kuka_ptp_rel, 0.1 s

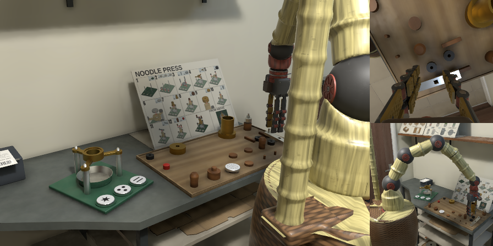R joints 25 30 29 82 0 39 -107, 597 -259 886, 0 1 -100, 99 -13 -1, 46. Torso joints 261. Base. Camera -429 566 1372, 85 -39 -35, -41 -91 1

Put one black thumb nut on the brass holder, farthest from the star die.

PTP_REL {A1 -0.01, A2 0.42, A3 0.16, A4 -0.19, A5 0.00, A6 -0.39, A7 0.00}
